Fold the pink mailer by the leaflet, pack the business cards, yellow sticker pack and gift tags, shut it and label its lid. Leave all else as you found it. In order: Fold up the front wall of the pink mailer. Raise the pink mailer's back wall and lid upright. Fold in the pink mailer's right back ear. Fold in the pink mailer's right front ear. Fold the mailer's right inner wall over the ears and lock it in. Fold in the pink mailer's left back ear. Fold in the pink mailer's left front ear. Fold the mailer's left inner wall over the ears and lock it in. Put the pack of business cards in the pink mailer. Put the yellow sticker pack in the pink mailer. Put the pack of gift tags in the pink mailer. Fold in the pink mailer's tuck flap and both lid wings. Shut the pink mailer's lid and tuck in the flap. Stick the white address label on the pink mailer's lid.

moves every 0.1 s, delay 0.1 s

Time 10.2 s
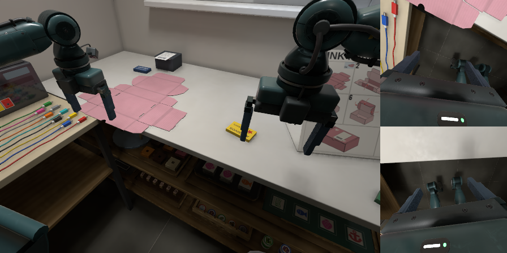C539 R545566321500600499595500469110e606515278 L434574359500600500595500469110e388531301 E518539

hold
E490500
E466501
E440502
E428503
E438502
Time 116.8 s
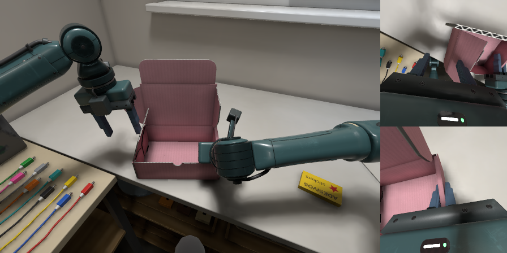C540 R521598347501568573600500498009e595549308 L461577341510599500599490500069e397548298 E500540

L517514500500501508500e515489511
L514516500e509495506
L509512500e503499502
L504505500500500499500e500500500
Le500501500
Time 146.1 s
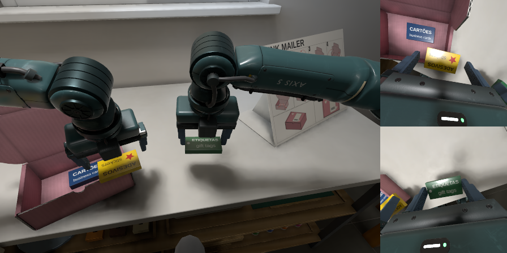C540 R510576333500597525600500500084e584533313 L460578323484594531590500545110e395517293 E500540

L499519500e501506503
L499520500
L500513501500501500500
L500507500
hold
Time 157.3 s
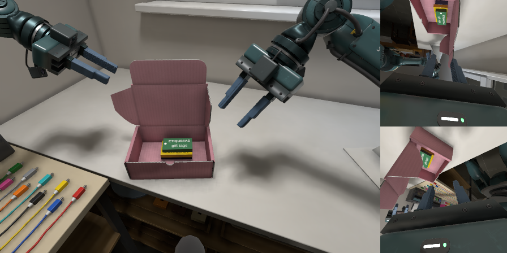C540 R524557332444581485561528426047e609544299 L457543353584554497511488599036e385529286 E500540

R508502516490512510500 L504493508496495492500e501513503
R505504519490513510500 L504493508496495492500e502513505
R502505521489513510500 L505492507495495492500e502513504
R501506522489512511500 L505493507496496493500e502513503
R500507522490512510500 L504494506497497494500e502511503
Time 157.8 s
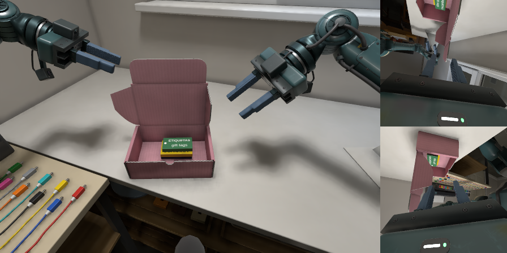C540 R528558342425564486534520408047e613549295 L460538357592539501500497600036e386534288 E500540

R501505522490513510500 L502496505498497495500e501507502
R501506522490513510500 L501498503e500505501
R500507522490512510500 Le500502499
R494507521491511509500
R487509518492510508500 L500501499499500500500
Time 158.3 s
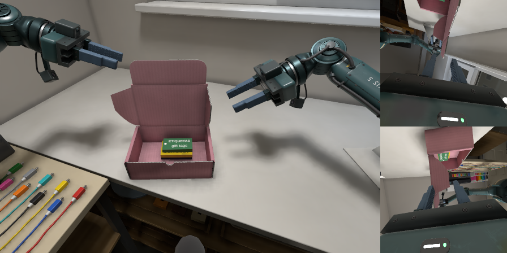C540 R528563353412548494510506401047e612555294 L461537359594534503497499600036e387539289 E500540

R480509513495506505500 L500500500
R477508506
R484505502
hold
R500500500
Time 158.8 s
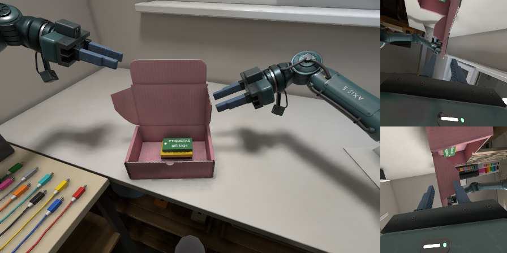C540 R519567358409542497503500400047e607560297 L461537359594534503497500600036e387539289 E500540

hold
L503501500
R501502501e500500500 L522507500500501500500e507509507
R501504502500501500500e500502499 L541513500499501500464e513513513
L546516500e514510514
R499501500 L538513500499500500500
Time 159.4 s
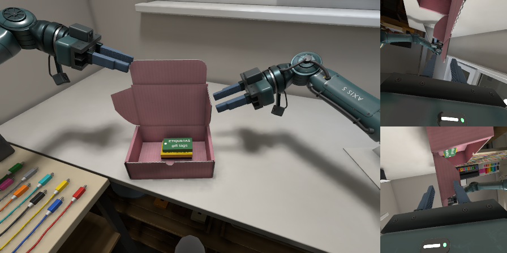C540 R519567358409542498502500400047e607560297 L470540359594534502498501600031e390542292 E500540

R497500500 L525510500
R496500500 L515506500
R496500500 L506502500
R496500499
R494501499 L501502500
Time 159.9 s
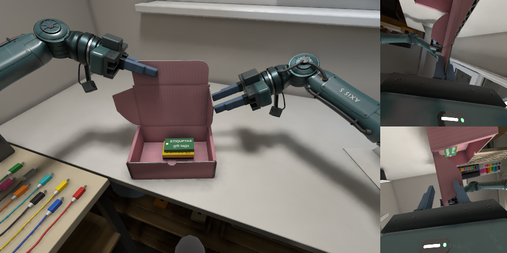C540 R518568358409542498502500400047e607560298 L482544359594534502498501600003e394543295 E500540

R491502499
R486504500
R481507502
R478508507
R477508511500500500460
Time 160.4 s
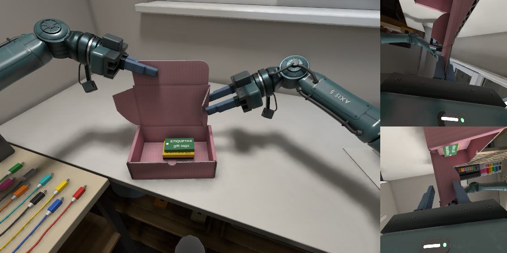C540 R512569358409542498502500400047e604561299 L482544359594534502498501600002e394543295 E500540

R473506508500500500460
R471504502499500500460 L501502500501500500500
R480502499499501500466 L501502498508500500500
L501502496516500500500
L501503495520500500500
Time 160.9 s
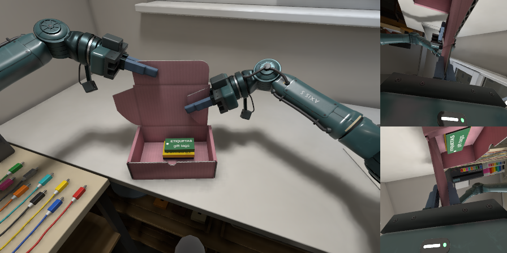C540 R499572360409542497502499400017e595562305 L482544359594534503498497600002e393544295 E500540

L500503494520501500500
L500504494520500500500
L500504494520500500500
L500505495520500500500
L500505495520500500500e491505489
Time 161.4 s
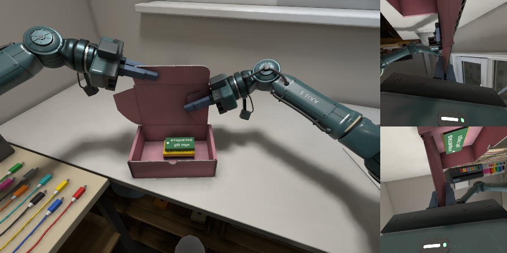C540 R499572360409542497503500400010e595562305 L482545356594532515498462592002e388547289 E500540

L499505495520500500500
L499506495520500500500
L499506495521500500500
L499506496521500500500
L499507496520500500500
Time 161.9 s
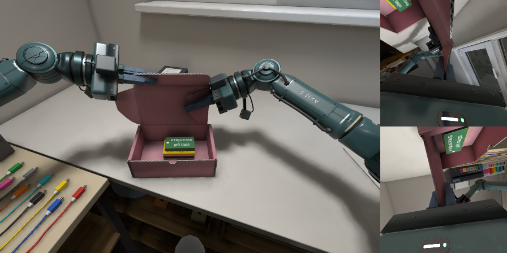C540 R499572360409542497503500400010e595562305 L483546354593525526498431573002e384551284 E500540

L499507496518500500518
L497508495512500500500
L493508493503500500528
L488509489493500500500
L484511485485499500518
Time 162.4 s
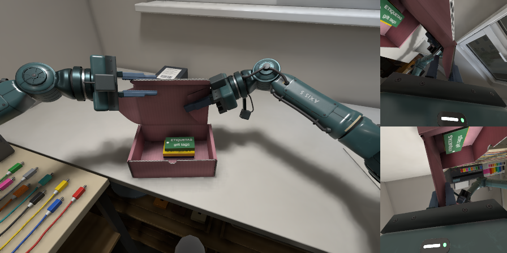C540 R499572360410543497503500400010e595562305 L482549352593518531499415553023e382556279 E500540

L482513483481499501500
L481516483481499501500
L481520486480499502500
L483521491479499502500
L486519498479499502500
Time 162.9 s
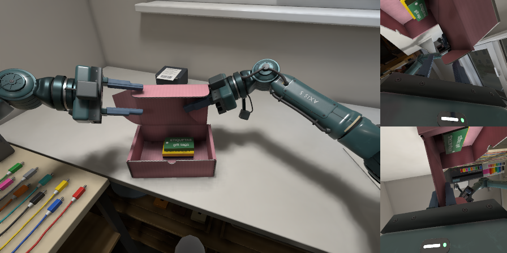C540 R498572360409542497503500400010e595562305 L474555344593527526498435576047e377552271 E500540

L489517502479499502500
L494508502480499502500e503493508
L496499500480499502500e503490509
L492487497480499501500
L483478496482499501500
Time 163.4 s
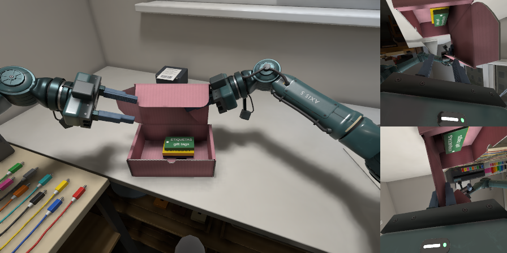C540 R499572361409542499501499400010e595562304 L470560343592537515498466594046e377550273 E500540

L470478502488499501500
R500500500500499500500 L464483510494500501500
L464493521496500501500
L468500530495500500500
L471504534494500500500
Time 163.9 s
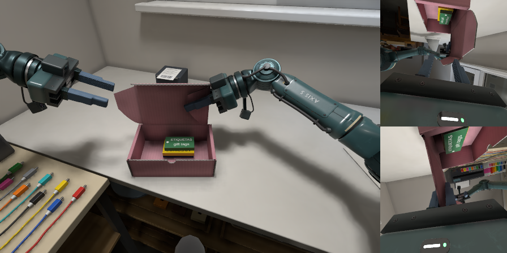C540 R499572361409542498502499400010e595562305 L457551345591540509498484599046e377546274 E500540

L473505535494500501500
L480510536494500501500e522496531
L489515536494500501500
L497516529495500501500
L502515520496500501500
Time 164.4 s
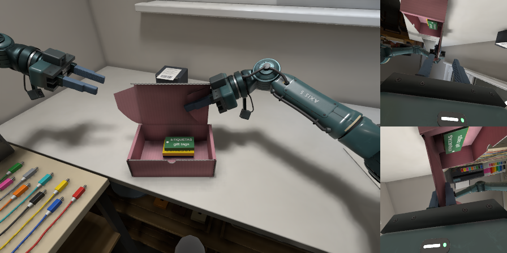C540 R499572361409542498502499400010e595562305 L443555365591542503498496600046e387545289 E500540

L503509511
hold
L500500501500499500500
hold
L503502500
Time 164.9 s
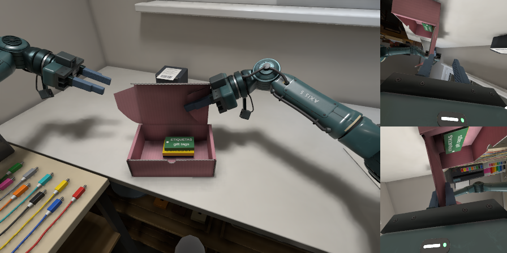C540 R499572361409542498502499400010e595562305 L444559370591542502498500600046e393546295 E500540

L521507501
L537513501500501500500
L530510497
L511504492
L500501487
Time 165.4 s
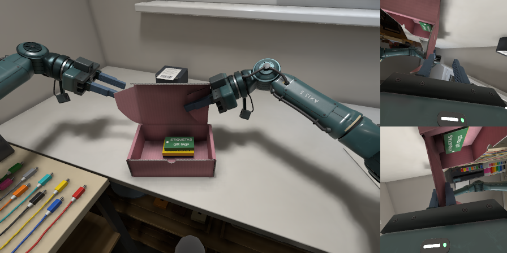C540 R499572360409542498502499400010e595562304 L454563370591542501499500600046e394549295 E500540

L501502484
L506504480
L513506477e485501483
L521506478
L526507483
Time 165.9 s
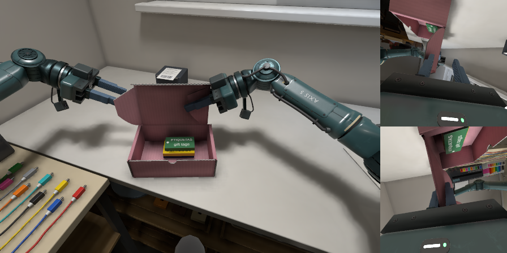C540 R499572360409542497503499400010e595562305 L457564361591542502498500600046e388550288 E500540

L529509490
L529510498
L527509506
L526508511500500500460
L528506509501499500460
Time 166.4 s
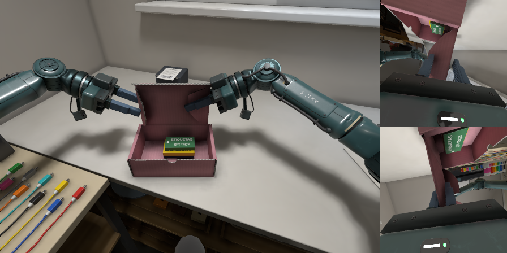C540 R499572361409542498502499400010e595562304 L470568357591542501499500600046e389552289 E500540

L529504503501499500460
L520501499501500500500
R501500499500500500512
R513500498 L500500500
R526500498501500500523
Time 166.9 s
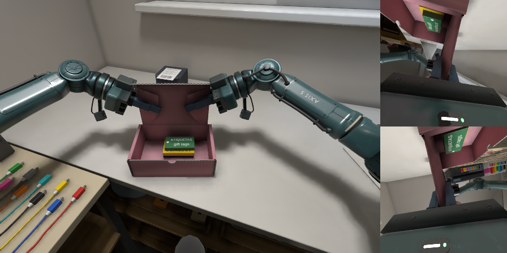C540 R499572360409542498502499400011e595562304 L482570360591542501499499600011e394554294 E500540

R527499497 L500500500
R519497494501500500512
R515496494500500500500
R517495495500500500505
R520494498
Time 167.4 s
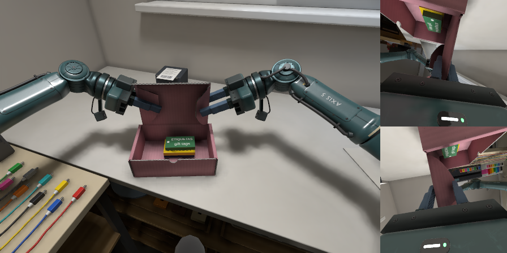C540 R510571358409542498502500400042e603562300 L482570360591542502498499600010e394554294 E500540

R522492500
R526484501499500500500
R527475501497500500500
R517471501491500499500
R503472502486499498500
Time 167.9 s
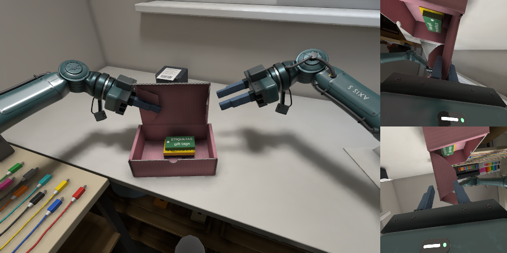C540 R523564358409542498502498400047e608559296 L482570360591542502499499600010e394554294 E500540

R493473503483499498500
R489474503483500498495
R485477504483500498500
R482480506483499498500
R478485507483499498500
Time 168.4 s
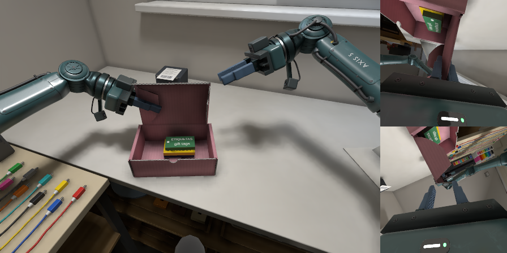C540 R521551359411543486502473404042e601550304 L482570360591542502499499600010e394554294 E500540

R475489507483500498500
R469498505487500499500
R465506504492500500500
R468511502
R476511501
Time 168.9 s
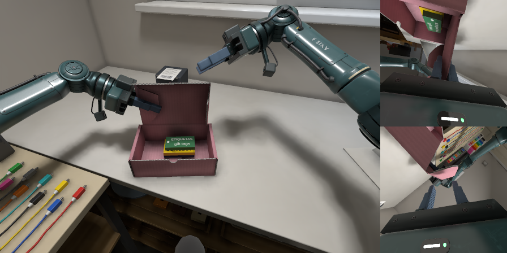C540 R505546362412539473502446416042e585545312 L482570360591542502499499600010e394554294 E500540

R487508500
hold
hold
hold
hold
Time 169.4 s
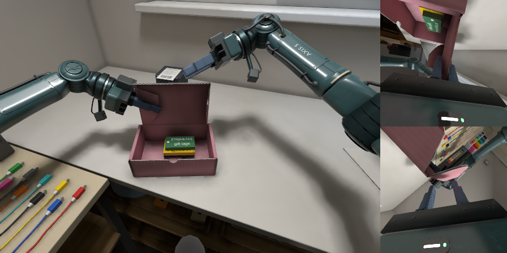C540 R499549363412539473502446416042e581546313 L482570360591542502499499600010e394554294 E500540

R499505497500499500500
R498511494e505502499
R498513493e506504499
R500509493500499500500
R500511493
R500512495500500500495
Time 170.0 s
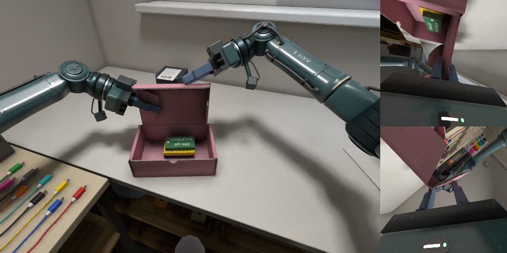C540 R498554360412539472503446416042e584548312 L482570360591542502499499600010e394554294 E500540

R501512499
R501512501 L498499501499499500512
L489498500498498500500
L479496498498498500520
R501502501 L478496495e487494489
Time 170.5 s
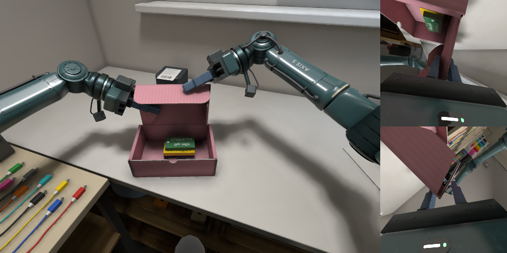C540 R498558359412539472503446416037e585551312 L480570360591542502498499600022e393554293 E500540

L483497494500500500511
R501502501500500499500 L485496494
L484495495500500500504
R501501501500500499497 L481494497
R501501501500500499509 L477493500
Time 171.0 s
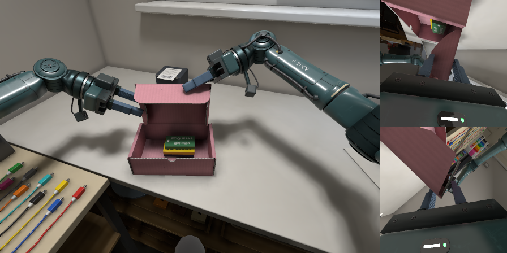C540 R498558359412539472503446416037e584551312 L470567357591542503497500600046e387552288 E500540

R501501501500500499490 L468488501
L462484500
R501501500500500500500 L472488499
R500500500500500500505
hold
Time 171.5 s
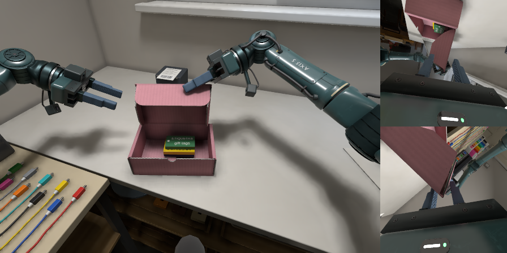C540 R499558359413540472503446416031e584551312 L455562356591542503497500600046e383549283 E500540

hold
L500500501
hold
hold
hold
R500502496505501500496 L484497503502499501487
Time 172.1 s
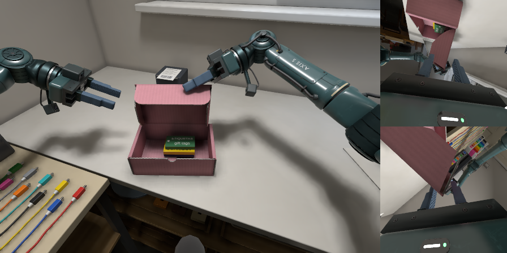C540 R499558359412539472503446416037e584551312 L455561356591542503497500600046e383549283 E500540

R500503491510502500500 L469495506505497503500
R500503488513503500500 L468498510509495505500
R500503488513503500497 L479505513513494507500
R500504489512502499500 L484508515515493509500e492494489
R500504490511500499500 L485508515516492509500
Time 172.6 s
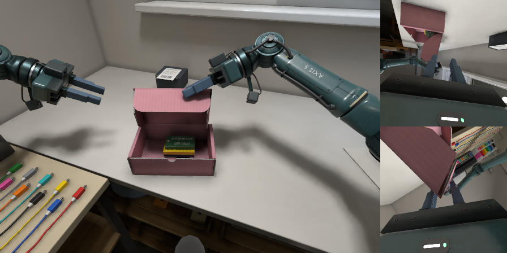C540 R498559355411543483499462407031e592553308 L443561361586548516490484598033e381548280 E500540

R500504491511500500500 L485508516516492509500
R500505491511500500500 L485509516516493508500
R500507488513500499500 L485508516516493508500
R500509486515500499500 L485508515515493508500
R500507490510499499500 L491505509509495506500
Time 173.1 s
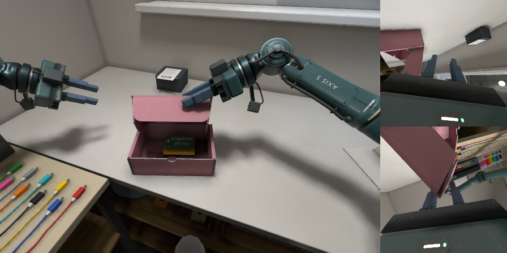C540 R498560349411546494498484401031e599555304 L435566369574552542482454587033e377547274 E500540

hold
R500502500
R500500500500500500500 L500500500500500500500
hold
hold
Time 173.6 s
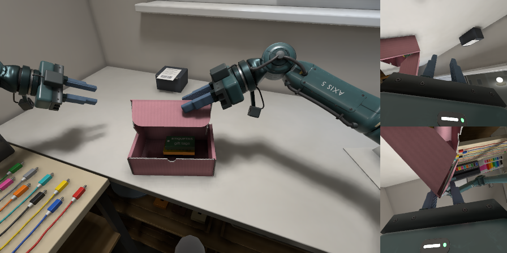C540 R498561347412546496499490401031e602555303 L433567371571553547482449584033e376547272 E500540

hold
hold
R500506495507500500500 L494504507506497503500
R500511489514500499500 L488507513512494507500
R500515485517500499500 L485509515515493508500
R500514487515500499500 L486508515515494507500
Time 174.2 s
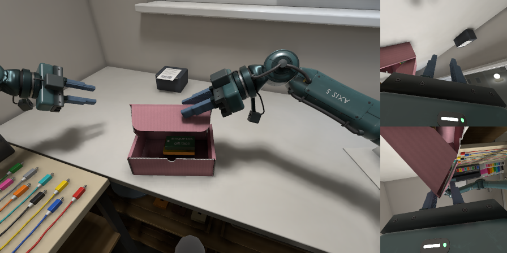C540 R498563345412547501499500400031e604556301 L431568373566552555481441579033e376548271 E500540

R501510492509500499500 L490505509509496505500
L496501503504498502500
R501503500 L500500501
hold
hold
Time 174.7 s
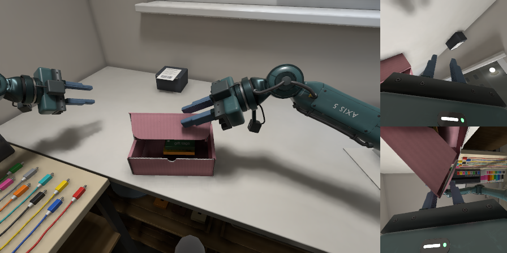C540 R498566341412546508499514401031e608558297 L427570377559547566481429568033e375549268 E500540

hold
R500508495508500499495 L495503507506497503500
R500513489516500499500 L489507513512494507500
R500517488518500499500 L486509515515493509500
R500516489517500500500 L485508515516493509500
R500516490516500500500 L484508516516492508500
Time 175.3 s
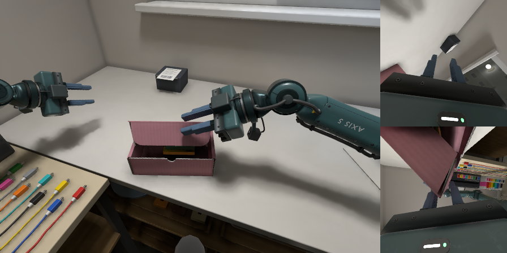C540 R498570338412545516499531405029e611559294 L423572381550542576483419556033e374550267 E500540

R500516491516500500500 L484508516515492508500
R500515493514500500500 L487508514514493508500
R500514494512500499500 L489506512513495507500
R500511494507500499514 L490506512512495506500
R500508493496500500500 L489507513513494507500
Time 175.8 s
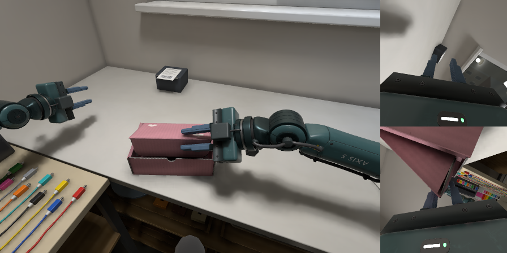C540 R498577334412539527499554416028e615564288 L416576388535527589489406533033e375552268 E500540

R500506494487500500515 L487508513513493507500
R500505495483500500500 L486507511511494507500
R500505495482500500500 L490505509509496505500
R500505496483500500500e497496505 L495502505505498503500
R500506497484500500500
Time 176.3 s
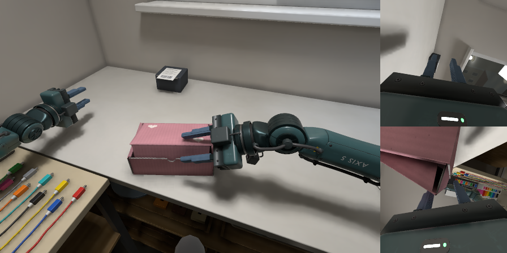C540 R498581331412542522498543410048e614564288 L410579394524511596498401512033e381571268 E500540

R500508498485500500500
R500510498487500500500
R500511499491500500500 L500500500
R500511499494500500500
R500510499
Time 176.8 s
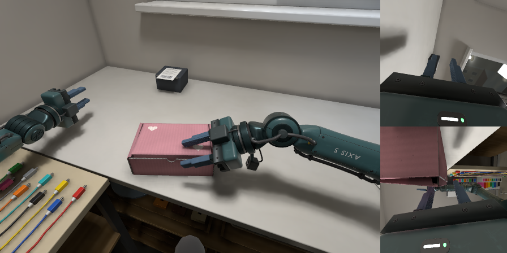C540 R498585329412546509498516401048e613565290 L410580395523509597500400509033e382572268 E500540

R500509500
hold
hold
hold
R504490503499500496500
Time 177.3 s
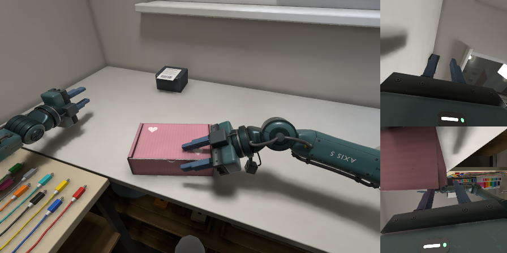C540 R498588329412546508499514401048e613566289 L409580395523509597500400509033e382572268 E500540

R509479506498501491500
R514477511498502487500
R517485513497502484460
R518490515497502482460
R519490515497502482460
